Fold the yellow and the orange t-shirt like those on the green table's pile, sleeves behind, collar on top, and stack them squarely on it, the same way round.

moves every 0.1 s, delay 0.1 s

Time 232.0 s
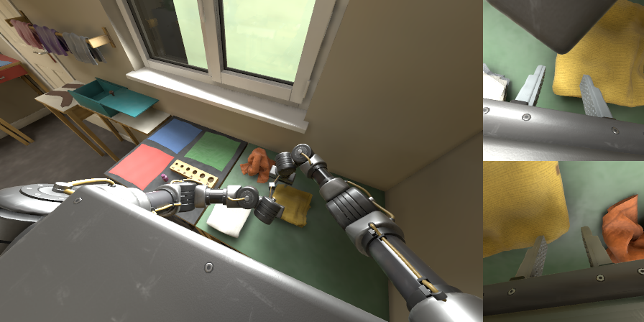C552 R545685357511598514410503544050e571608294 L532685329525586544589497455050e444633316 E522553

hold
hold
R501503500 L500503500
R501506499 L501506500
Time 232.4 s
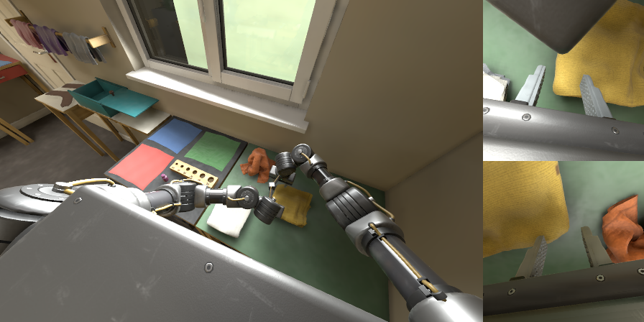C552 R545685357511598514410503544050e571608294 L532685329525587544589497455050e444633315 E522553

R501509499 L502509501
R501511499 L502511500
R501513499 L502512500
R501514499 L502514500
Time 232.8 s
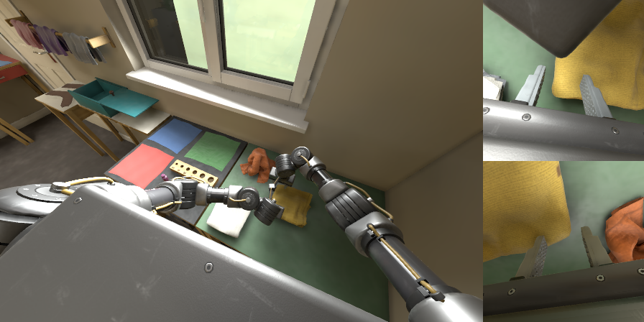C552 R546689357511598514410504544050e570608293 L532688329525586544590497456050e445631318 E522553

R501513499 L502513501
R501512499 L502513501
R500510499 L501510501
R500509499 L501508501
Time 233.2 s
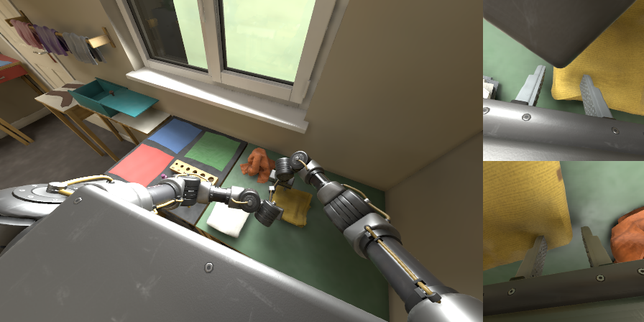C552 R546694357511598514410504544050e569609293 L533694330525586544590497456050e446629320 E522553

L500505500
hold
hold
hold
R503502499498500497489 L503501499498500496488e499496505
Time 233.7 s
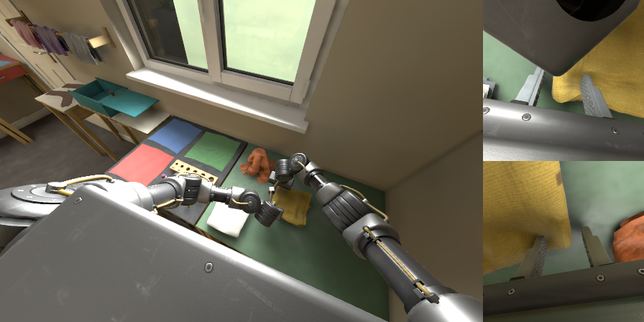C552 R546696357511598514410504544050e569610292 L533695330525586544589497455050e447629321 E522553

R505502498497500494500 L505502498496500493500
R504501498498500494500
R502500499499500497500
hold
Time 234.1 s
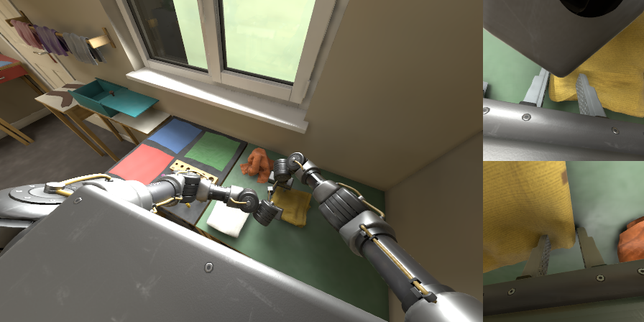C552 R547696356516598512410510543039e566608294 L535695329530586541589490456038e446628323 E522553

hold
hold
hold
hold
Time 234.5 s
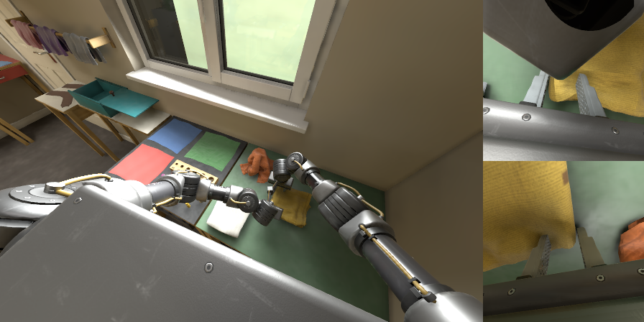C552 R548696356517598511411510543039e565608294 L535695329530586541589490456038e446628323 E522553

R502501499500500499488 L502500498500500499490
R505500498499500499500 L505500497499500498500
R504500498499500499500
L502501499500499500497
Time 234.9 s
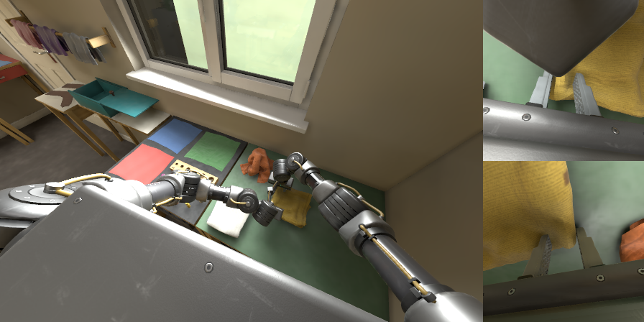C552 R548696355518598511411512543029e566608294 L535695329532586540589488456028e446628323 E522553

R500501500 L501501500500500500500
hold
hold
hold
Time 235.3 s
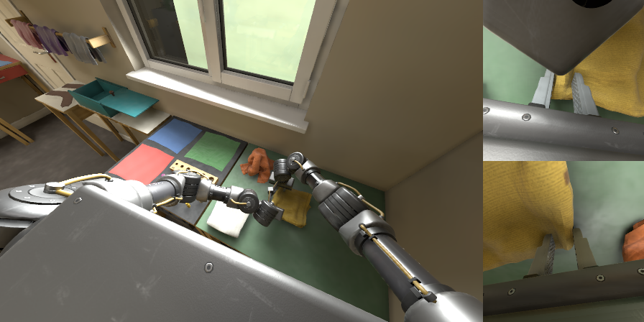C552 R549696355518598510411512543027e566608294 L536695329532586540589488456026e446628323 E522553

hold
R503500499500500500490 L503500499500500500490
R505500498 L505500498
hold
hold
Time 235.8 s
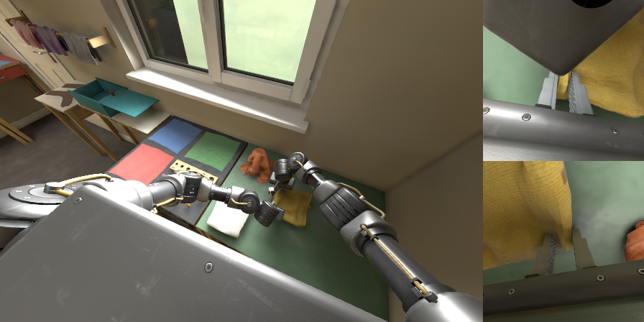C552 R550696355518598510411512543018e567608294 L537695328532586540589488456016e447628323 E522553

R501500499500500500497
L500501499
hold
hold
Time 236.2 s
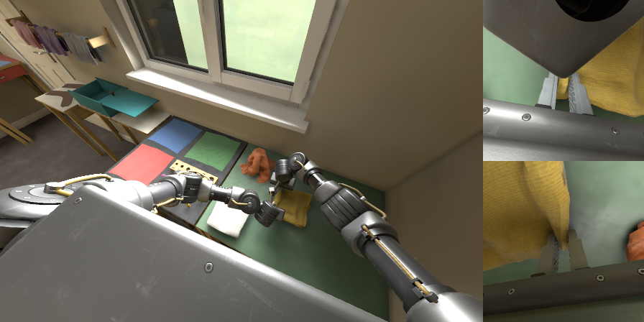C552 R550696355518598510411512543015e568609293 L537695328532586540589488456016e448628323 E522553

hold
R501500500500500500493 L502500499500500500492
R502500499500500500493 L503500499500500500492
L502500499500500500492
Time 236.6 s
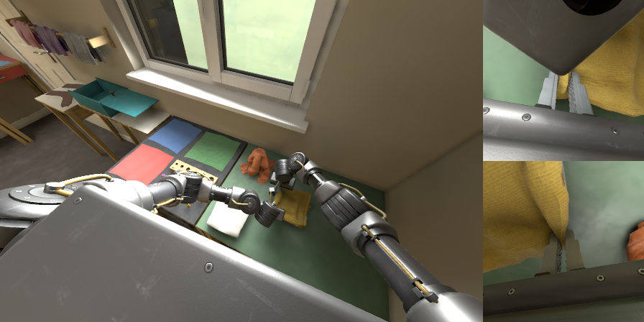C552 R550696355518598510411512543008e568609293 L538695328532586540589488456013e448628322 E522553

L501501499500500501494
R501501500
R501501500 L500501500
hold
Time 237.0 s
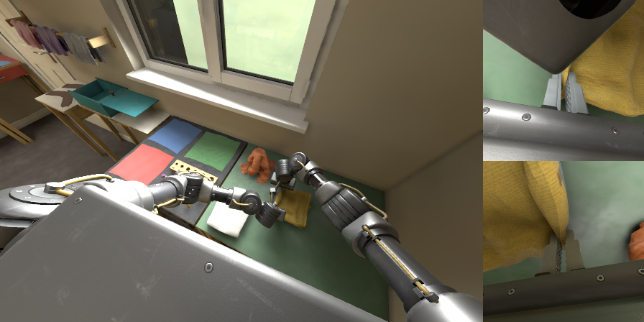C552 R551696354518598510411512543008e568609293 L538695328531586541589488456007e448628322 E522553

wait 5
R501496500502500503500 L501496500500500499500
R502490500503499505500 L502490499501500499500
R503487499504499507500 L503486499502499499500
R502485499504499507500 L503486498502499499500
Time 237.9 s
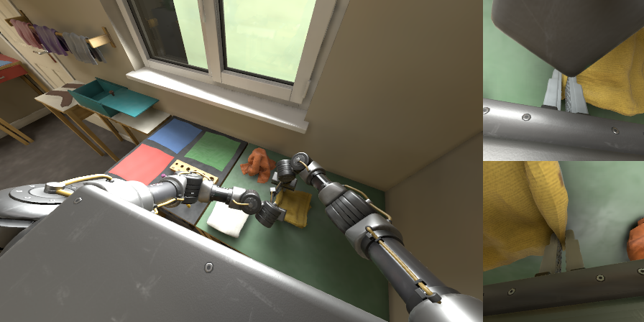C552 R551694354515598512410508543008e572610292 L538693327532585541589487456007e448628322 E522553

R502485499505499508500 L503485498
R502485499505499508500 L502485499502500498500
R503485499505499507500 L503484499
R503484499505499507500e518508487 L503484499502500499500
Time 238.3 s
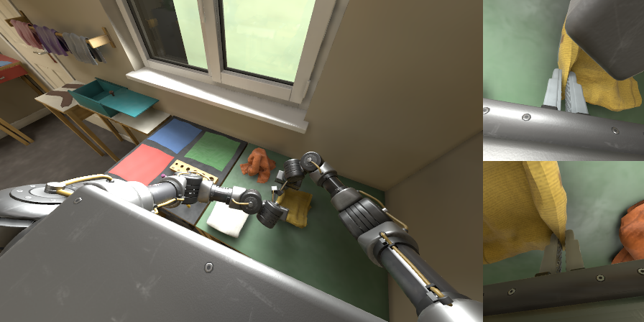C552 R552688354505598519409497542007e581613287 L539688327533584543589487457007e448628322 E522553

R503483499505499507500 L504483498502500499500
R504483497505499507500 L504483498503500498500
R504481498506499506500 L504481498
R504482498506499506500 L503482498502500498500
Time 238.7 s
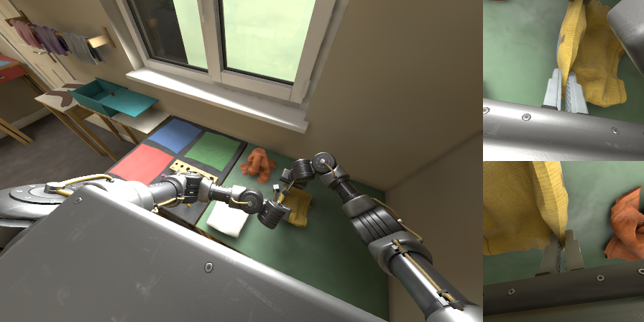C552 R553682353496597525410486540007e588615282 L541681326535582546589487456007e448628323 E522553

R504481498506500506500 L504481497502500498500
R505480498506500506500 L504479498503500498500
R505479498506500505500 L505479497502500498500
R507479497507500504500 L505478497502500498500
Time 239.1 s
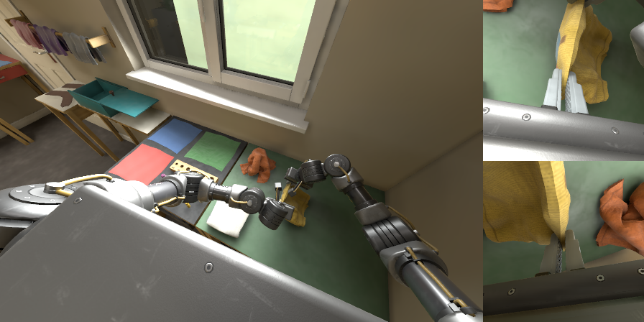C552 R555674352488594533411475538007e595617277 L542673325537580548588486456007e449628322 E522553

R507477496507500504500 L505477497502500497500
R508476496507501503500e523494489 L505476497503500497500
R510473495507503503500e529487490 L506473497503501497500
R511472494508506503500e530488487 L507472495503502497500e507500498
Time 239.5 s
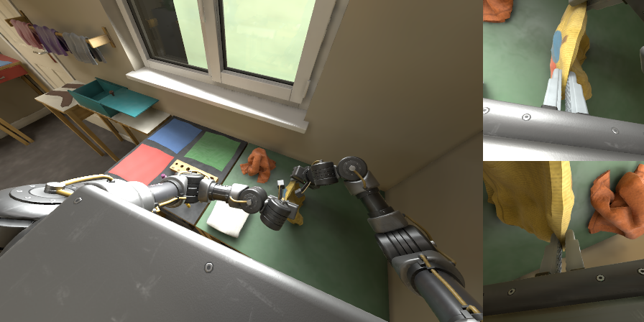C552 R558665351484589542413467536007e602617272 L544664325540577550588484455007e450628322 E522553

R512472492509508504500 L507472495503503497500e507501498
R512472492509510505500 L507472495504504497500e506500499
R512474492509511506500 L506474495504504497500e505500500
R509477494508511506500 L505476496503505497500e502500500
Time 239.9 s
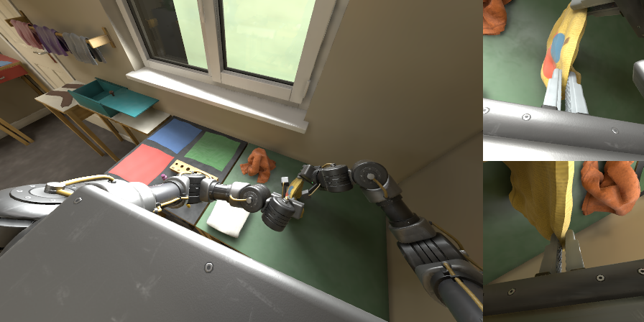C552 R563653348484582555420457541007e613614265 L547652323545572552585482450007e453628321 E522553

R505482496506511507500 L502481498503506497500e497500501
R500486497505511507500 L498485500503507498500e492500502
R495489498504511508500 L492488504503508498500e484500503
R492490499503511509500 L487488506503509498500e476501502
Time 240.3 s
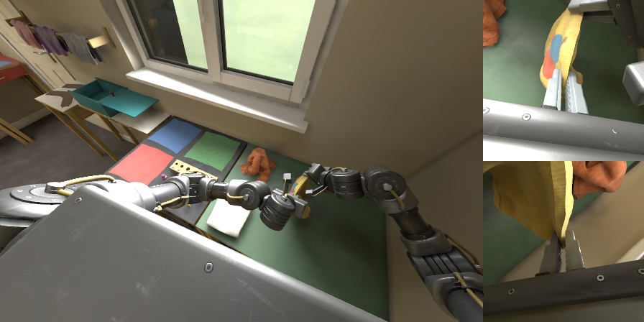C552 R564646346486576563429448547007e615615261 L548646322551569551581482444007e451628322 E522553

R489491500503512510500 L481489509504511499500e467501502
R486491500502512511500 L477491511506513499500e461501500
R483492500502512511500 L473491514507514499500e456502498
R482493500502512511500 L471492515508515499500e455508486
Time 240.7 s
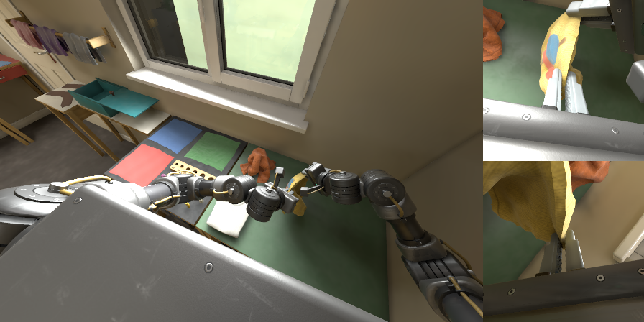C552 R560642346486572568448436556007e611619260 L540641326561565546570485430007e436629321 E522553

R480494500501512512500 L469492515509514500500e455503488
R480494499501512512500 L467493515510514500500e452493496
R479496500501512512500 L467493516510513501500e451486503
R479498500500512512500 L467496517510512501500
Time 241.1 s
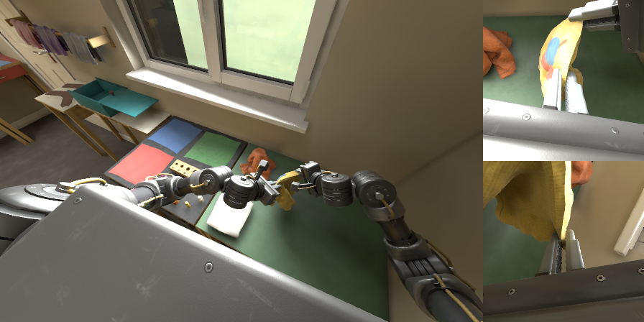C552 R553640346486569571465429562007e606622261 L529639331568560541557493418007e422630318 E522553

R479498500500512511500 L469497516510511502500
R480498499500511511500 L470498514511510503500
R481498499500510510500 L473498513510509504500
R481499499500510510500 L476499512510507504500
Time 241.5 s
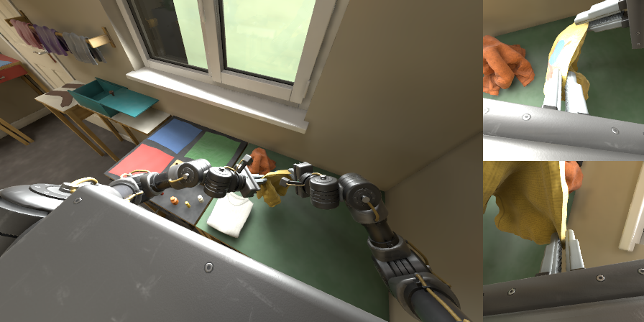C552 R545639346487567574487425565007e598627261 L517638337573557539543506410007e405624318 E522553

R481499499500510509500 L477500512510506504500
R481500499499509508500e478511496 L477500510510506504500
R481499499499508508500e481509498 L478499510510505504500
R480499499499508508500 L478500510509505504500
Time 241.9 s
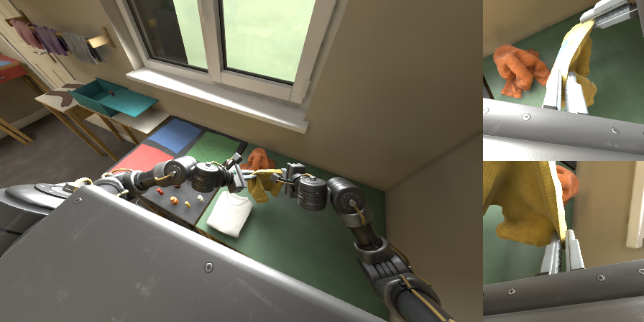C552 R536639345489566575507426567007e588632260 L507638342573556539533522408007e391619314 E522553

R481499498500508507500 L480501510509504504500
R482499499500508506500 L481501510509504505500
R483500499499508506500 L482501509509504505500
R482500499499508506500 L482500508509504504500
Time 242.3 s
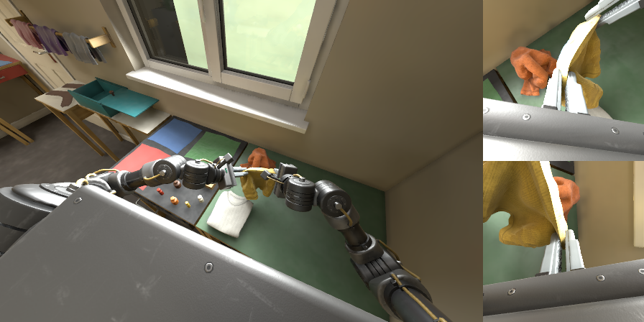C552 R530639345491565575519427566007e588631262 L500638345572555542526534410007e385616312 E522553

R481500498499507505500 L481501508508503504500
R482499498499506504500 L482501508508502504500
R482500498499506505500 L484501508508502505500
R483500499499506505500 L485501507508502505500
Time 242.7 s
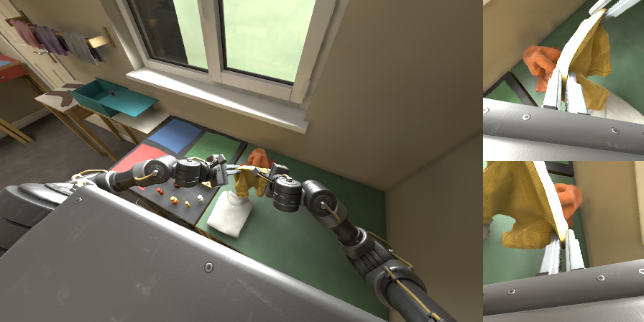C552 R523639345493566575531430564007e585629267 L493638348571554544520545413007e379612309 E522553

R484500499499506504500 L486500508507502504500
R485501499499506504500 L486501507507502504500
R484500499499506504500 L486501507507502505500
R485501499499505504500 L486502506507501505500
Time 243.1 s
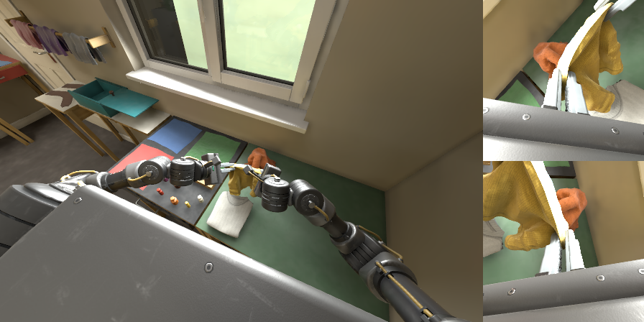C552 R516639344496567574540433562007e581628271 L487638351569554548514554417007e375610306 E522553

R484501498499505503500 L487502506506501505500
R487501498499505503500 L488502505506501504500
R491500499 L492500504504501503500
hold
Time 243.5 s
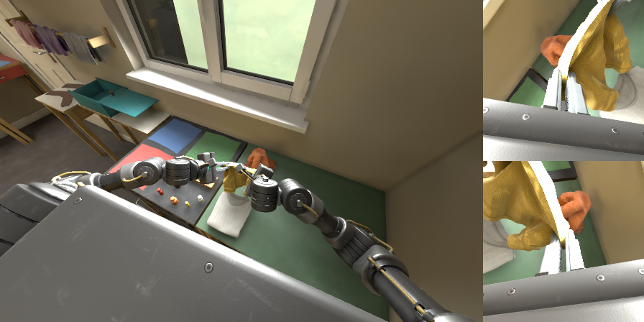C552 R510640344498567574548436560007e576626274 L482639354567554551509562422007e371608304 E522553

hold
hold
hold
L500500500
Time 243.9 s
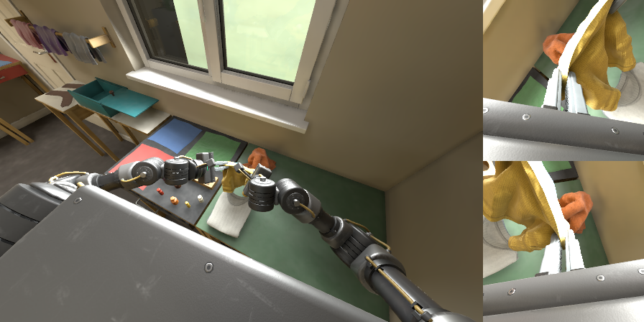C552 R509640344498568574549436560007e575626275 L481639354566554551508563423007e371607304 E522553

hold
hold
hold
hold
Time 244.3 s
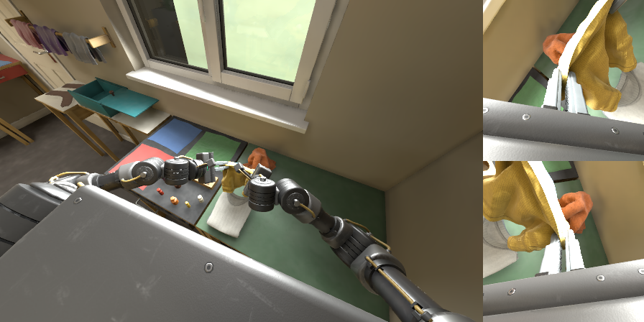C552 R509640344498568574548436560007e576626275 L481639354566554551508563423007e371607304 E522553

hold
hold
hold
hold
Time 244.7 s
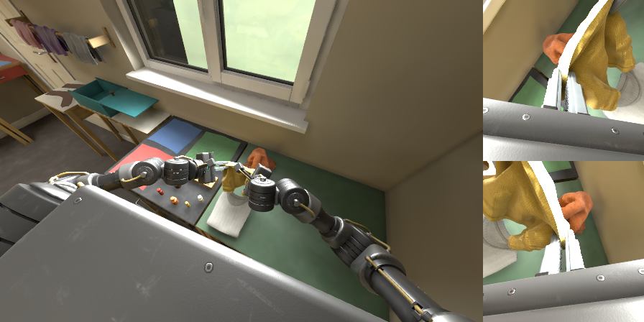C552 R509640344498568574549436560007e575626275 L481639354566554551508563423007e371607304 E522553

hold
hold
hold
hold
hold
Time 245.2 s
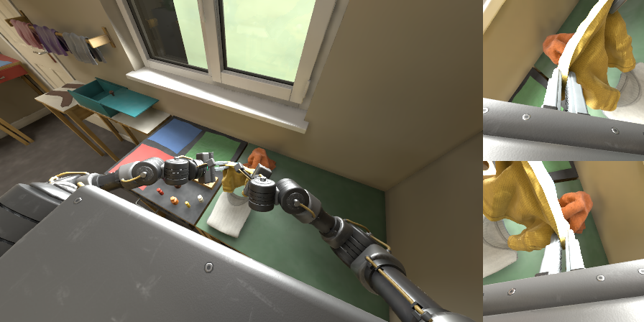C552 R509640344498568574549436560007e575626275 L481639354566554551508563423007e371607304 E522553

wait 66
R501500500 L501500501
R502500501500501500500 L502500502 B498500502
R504500503 L504500504 B496500505
R505499505 L505499506 B493500508
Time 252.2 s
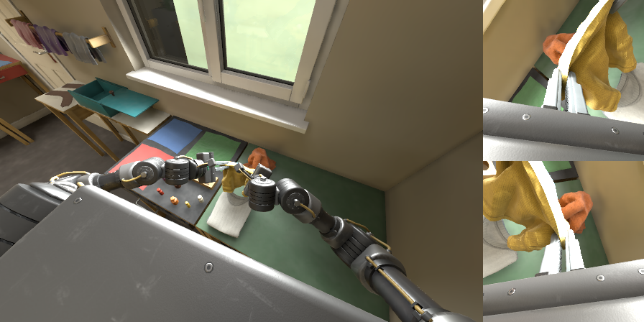C552 R509640344498568574549436560007e575626274 L482639354566554551508563423007e371607304 E522553

R507499507501501500500 L507499508501501500500 B491500510
R509499508501502500500 L509499510 B490500512
R512499510 L512499512500502500500 B489500514
R515500511500502501500 L515500514500502500500 B487500515
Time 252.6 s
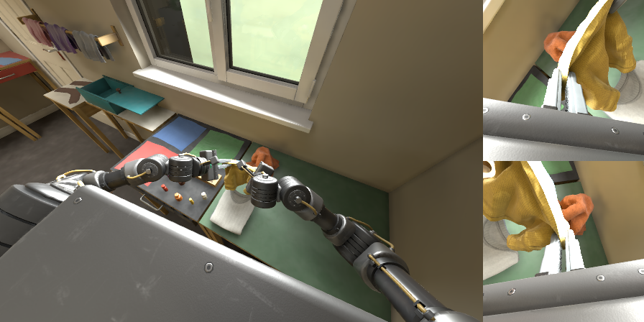C552 R512640347500567574549436558007e578625276 L484639358567554551507564423007e374609307 E522553

R518500512500503501500 L518500515500503500500 B485500516
R519499511500503500500 L520500514500503500500 B484500517
R520499512500503500500 L521499515500503500500 B484500518
R521500512500504500500 L522500515500503500500 B484500519
